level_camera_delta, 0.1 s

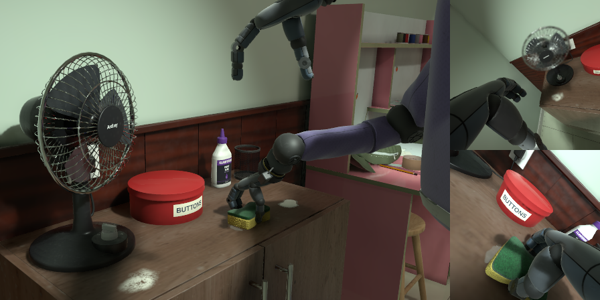R 62 407 992, 0 100 0, -75 0 66, 43, tips 17 7 105, 26 65 106, 7 65 106. L 70 42 640, 0 100 0, 100 0 5, 83, tips 17 11 104, 26 -92 107, 7 -92 107. Camera 1225, 1 24 97, 100 -2 0

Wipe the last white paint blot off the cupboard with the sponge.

R472501474500500500485t500507500i500498500m500498500 L499500500500500500500
